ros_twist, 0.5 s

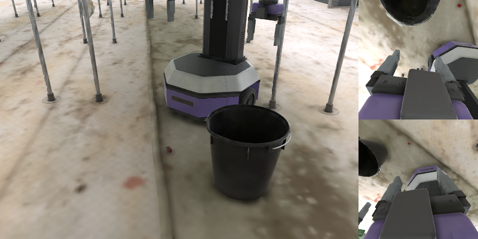R 453 53 561, 0 0 -100, -1 -100 0, 94. L 300 410 498, 1 0 -100, -6 -100 0, 94. Camera 1347 860 775, -68 -55 -48, -62 78 -1

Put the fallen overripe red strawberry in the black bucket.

right_twist: {linear: {x: -0.001, y: -0.067, z: 0.000}, angular: {x: 0.00, y: -0.01, z: -0.11}}
right_gripper: {position: 0.094}
left_twist: {linear: {x: 0.104, y: -0.142, z: -0.149}, angular: {x: -0.03, y: -0.15, z: -0.63}}
left_gripper: {position: 0.054}
